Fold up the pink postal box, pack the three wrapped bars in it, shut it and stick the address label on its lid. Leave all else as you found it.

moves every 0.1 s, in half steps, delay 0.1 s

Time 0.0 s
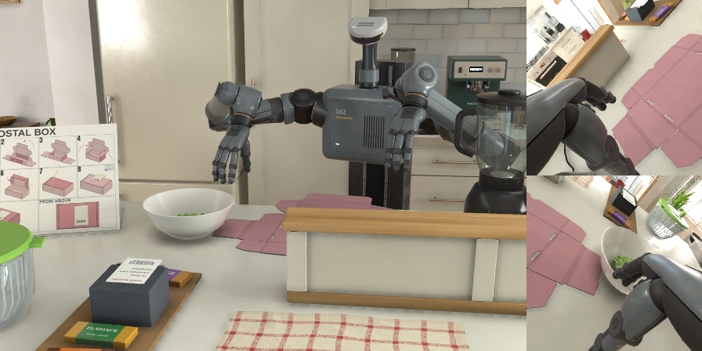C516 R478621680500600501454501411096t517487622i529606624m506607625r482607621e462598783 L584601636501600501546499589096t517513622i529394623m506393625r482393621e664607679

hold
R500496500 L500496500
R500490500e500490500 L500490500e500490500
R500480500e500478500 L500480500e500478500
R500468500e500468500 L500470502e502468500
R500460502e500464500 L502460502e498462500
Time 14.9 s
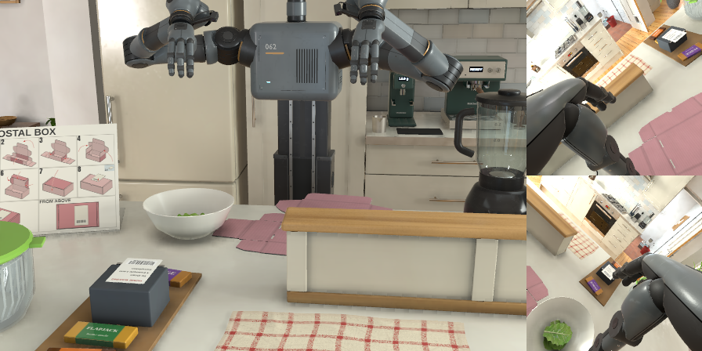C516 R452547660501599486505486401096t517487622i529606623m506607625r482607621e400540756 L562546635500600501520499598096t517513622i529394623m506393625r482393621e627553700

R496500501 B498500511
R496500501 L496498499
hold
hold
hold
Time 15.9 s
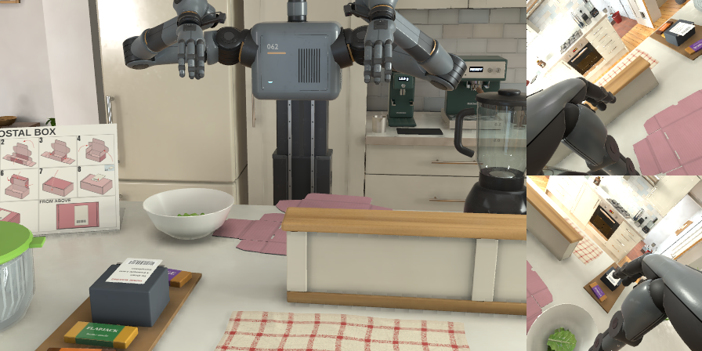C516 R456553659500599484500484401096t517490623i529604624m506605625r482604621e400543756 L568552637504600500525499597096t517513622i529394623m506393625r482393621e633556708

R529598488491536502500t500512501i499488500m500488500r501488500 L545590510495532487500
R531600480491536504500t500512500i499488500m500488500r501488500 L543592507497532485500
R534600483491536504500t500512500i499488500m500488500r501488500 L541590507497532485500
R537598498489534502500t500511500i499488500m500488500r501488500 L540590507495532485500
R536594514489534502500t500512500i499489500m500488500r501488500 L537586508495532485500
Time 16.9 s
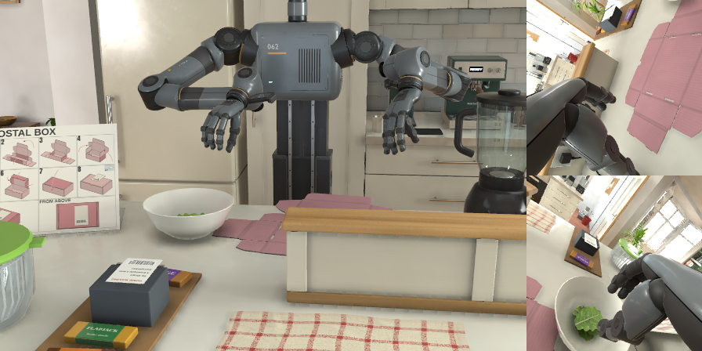C516 R471599664482595473449468420039t517520623i526574624m506576624r485576621e415573742 L588593641524596485570494571096t517513622i529394623m506393625r482393621e644567736

R494586538496516501500t499500500i500501500m500499500e508536528 L537582510497530487500
R488588518498510502500t500499500i500501500e505526526 L541588511495532485500
R485580495e503516515 L539582510495530487500
R488550487 L523552505498518491500
hold
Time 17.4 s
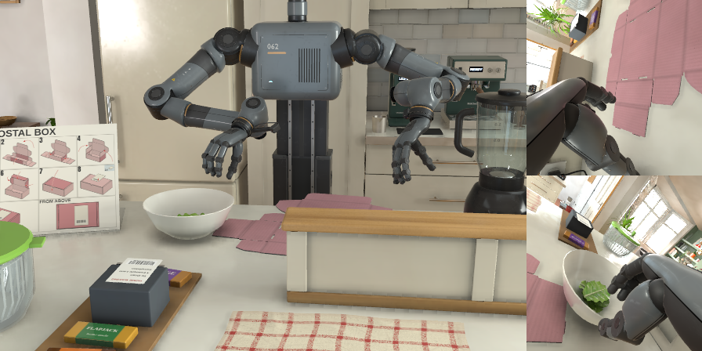C516 R468620668478594473442465427038t517520623i526575625m506575624r485575621e417579747 L598615643530592475585487551096t517513622i529394623m506393625r482393621e646568744

Rt500499500
L500498502500500500500
L500498502
hold
hold
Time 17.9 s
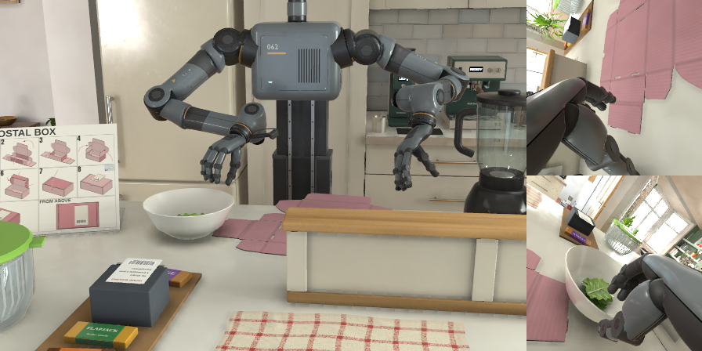C516 R468621668479594473442466426039t517519623i526575625m506575624r485575621e417579747 L598615643530592474586486550096t517513622i529394623m506393625r482393621e646568744

hold
R500500498
hold
hold
R497514497t500502500i500498500m500497500r500497500
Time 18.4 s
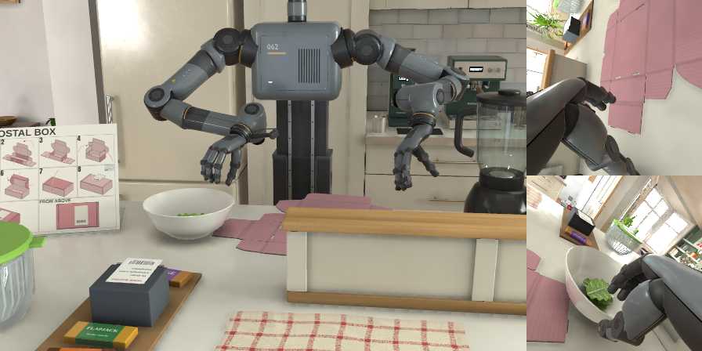C516 R468621667479594473442466426039t517519623i526575625m506575624r485575621e417579747 L598615643530592474586486550096t517513622i529394623m506393625r482393621e646568744

R493530492t500505500i500495500m500495500r500495500
R492536490r500495500
R492536490t500504500i500495500m500495500r500495500
R492534490t500503500i500495500m500495500r500495500
R492532490t500503500i500495500m500495500r500495500e502500498
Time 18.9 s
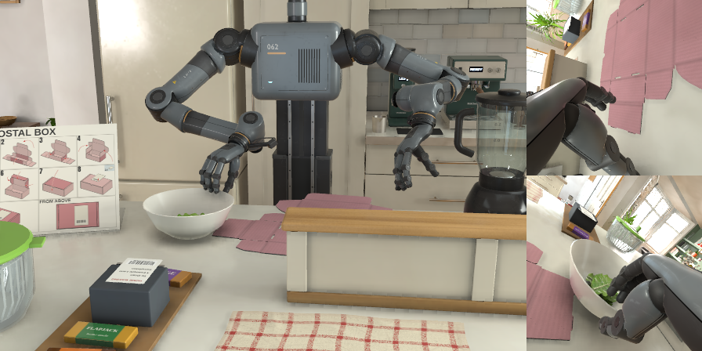C516 R466629665479594473442466426029t517523623i526569625m506569624r485569621e418581748 L598615643530592474586486550096t517513622i529394623m506393625r482393621e646568744

R495520495t500503500i500495500m500495500r500495500
Rt500504500i500495500m500495500r500495500
Rt500504500i500495500m500495500r500499500
Rt500504500i500495500m500495500
Rt500504500i500495500m500500499r500500499
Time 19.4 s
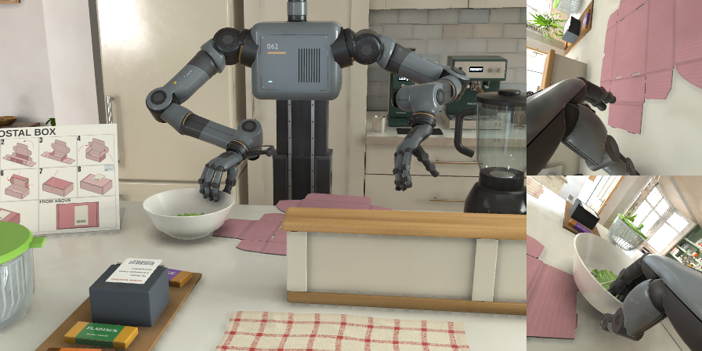C516 R465632664478594473442465426017t517528623i525562625m506562625r486565622e418581748 L598615643530592474585486550096t517513622i529394623m506393625r482393621e646567744

Rt500504500i500495500m500501499
Rt500504500i500495500
Rt500504500i500500499
Rt500504500i500500499
Rt500504500
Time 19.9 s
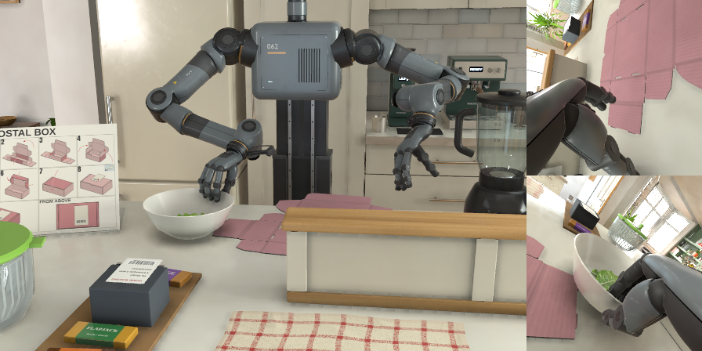C516 R465632664479594473442466426010t517534623i525559625m506563624r486566621e418581748 L598615643530592474586486550096t517513622i529394623m506393625r482393621e646567744

Rt500504500m500501500
Rt500504500i500499500
Rt500504500
Rt500504500
R500500500t500501500r500500501
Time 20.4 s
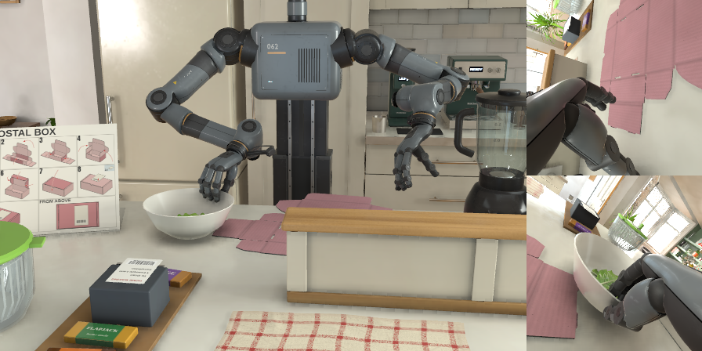C516 R465632664479594473442466426006t517540624i525560625m506564624r486566621e418581748 L598615643530592474586486550096t517513622i529394623m506393625r482393621e646567744

Rt500503499i500496499m500499500r500499500
Rt501508496i499493497m500497499r500498499
Rt501514493i499490496m500496498r500496499
Rt501514494i499490496r500497499
Rt502512495m500497499
hold
R495498495
R485496483
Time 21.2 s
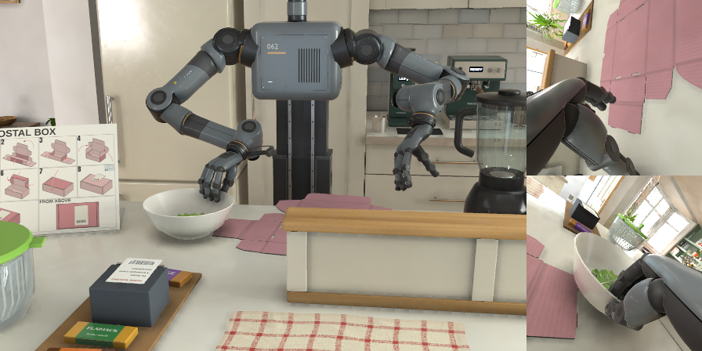C516 R465632664479594473442466426000t517543622i524557624m506562623r486565621e418581748 L598615643530592474586486550096t517513622i529394623m506393625r482393621e646567744

R473496465t502513495
R462496449
R456496439
R454498439e496482481
R453496441e496480479 L500500500
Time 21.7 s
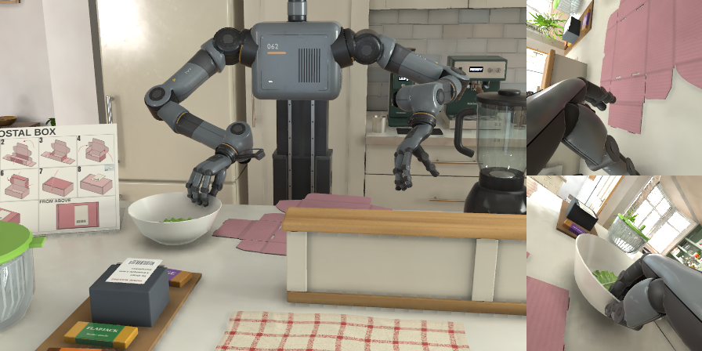C516 R456632650479594473442466426000t517543622i524557624m506561623r486564620e417578744 L598615643530592474586486550096t517513622i529394623m506393625r482393621e646568744

R453496441e500484480
R455498443e502488482
R452498447e501488484
R447496452e499486487
R443498459
